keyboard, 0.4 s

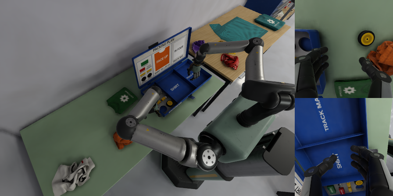R 419 903 791, 1 100 -1, 53 -1 -85, 34, tips 0 -27 145, 23 25 147, 0 25 147, -23 25 147. L 50 941 431, -1 100 1, -79 0 -62, 79, tips 0 49 145, 23 -48 147, 0 -48 147, -23 -47 147. Base. Camera 1053, 2 85 52, 100 -3 0

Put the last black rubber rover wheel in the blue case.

R> x1 L> a11 f7 s23 q14
